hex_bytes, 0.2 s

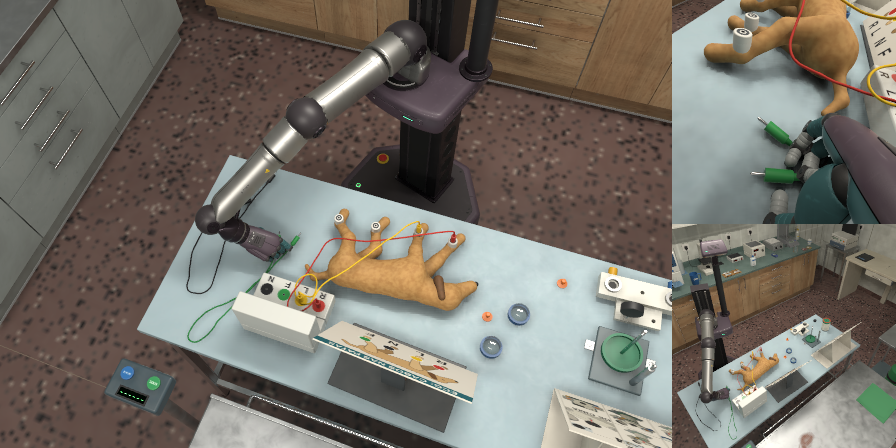R -275 1551 777, 16 94 30, 88 0 -47, 15, tips 17 25 106, 18 65 107, 7 44 74, -10 40 66, -22 39 59. Camera 1547, -6 88 47, 100 7 0

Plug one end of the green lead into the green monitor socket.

7FB801805800800800E617FE83E7FF8037E980E800800800800800800800800800
